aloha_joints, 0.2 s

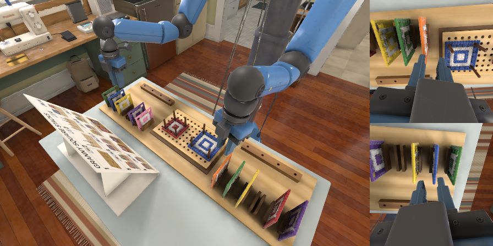R joints 18 27 81 2 -103 -32, 596 -366 149, 10 -1 -99, 25 -97 3, 24. L joints -6 25 90 -2 -109 -8, 596 176 170, 10 1 -100, -24 -97 -3, 24. Torso joints 804. Base. Camera 891 278 634, -48 -43 -77, -64 76 -2
[-0.113, 0.433, 1.572, -0.035, -1.905, -0.145, 0.25, 0.322, 0.475, 1.417, 0.039, -1.792, -0.561, 0.25, 0.804, 0.000, 0.000, 0.000]

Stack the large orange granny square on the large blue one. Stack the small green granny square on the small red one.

[-0.086, 0.498, 1.458, -0.024, -1.908, -0.028, 0.25, 0.359, 0.584, 1.227, 0.014, -1.767, -0.462, 0.25, 0.804, 0.000, 0.000, 0.000]
